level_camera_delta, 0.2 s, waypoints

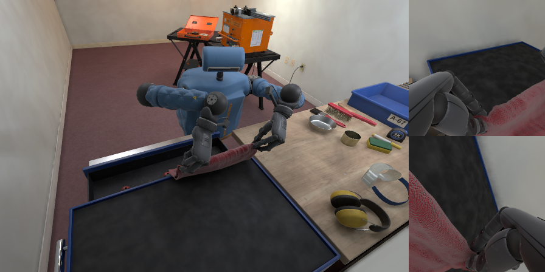R -42 485 426, -63 77 -3, 21 14 -97, 0, tips 16 34 125, 24 51 125, 6 50 125, -14 43 56. L 207 484 541, -63 77 -3, -19 -12 97, 0, tips 15 -34 125, 24 -51 125, 6 -51 125, -14 -43 57. Camera 715, 2 64 77, 100 -3 0

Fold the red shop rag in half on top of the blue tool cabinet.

R513532471500500500499t503526491i499487495m500490494r500500500 L513532472500499500499t504474491i499514494m500510495r500500500
